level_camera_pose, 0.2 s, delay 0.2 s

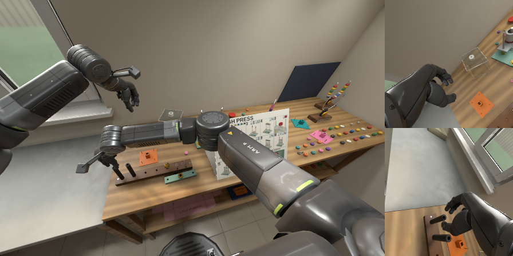R -340 490 299, 0 100 0, -90 0 43, 28, tips 15 26 124, 23 68 126, 6 68 125, -10 40 66, -21 39 60. L -249 301 463, 0 100 0, 0 0 -100, 27, tips 15 -26 125, 24 -68 125, 6 -68 125, -10 -40 66, -21 -39 59. Base. Head -15 42. Camera 634, 0 68 74, 100 0 0
R415623325500600500410500543028t500500500i500500500m500500500r500500500l500500500 L438575366500600500500500400027t500500500i500500500m500500500r500500500l500500500 B500500500 E500500

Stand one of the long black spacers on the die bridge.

R415629325500600500410500543028l501500499 L438575366499600500500500400027l500500499
